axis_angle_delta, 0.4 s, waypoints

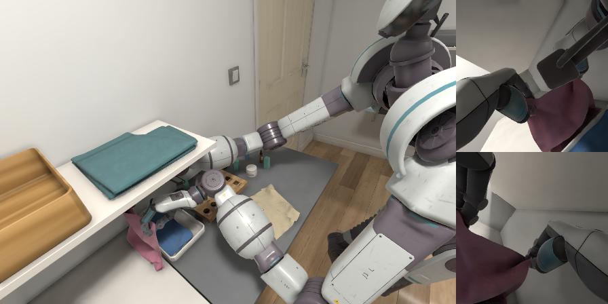R 928 207 168, 48 49 -73, 52 52 68, 0, tips 18 48 154, 30 59 154, 5 60 154. L 766 269 170, 46 47 -75, -53 -54 -66, 0, tips 22 -52 150, 29 -69 153, 6 -68 152. Base. Camera 352 606 755, 28 -78 -57, -96 -27 -9

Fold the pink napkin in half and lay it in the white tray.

right position: -1.1 -2.6 -1.6; rotation: -0.71 0.71 0.00 5.3; gripper: 0.0; thumb: 0.5 1.9 -0.6; index: -0.1 -1.0 -0.5; middle: 0.0 -0.5 -0.2
left position: -1.1 -2.6 -1.5; rotation: -0.67 0.74 0.02 4.8; thumb: 0.1 -0.8 -0.3; index: 0.0 0.8 -0.3; middle: 0.0 0.0 0.1
base: 0.0 0.0 0.0
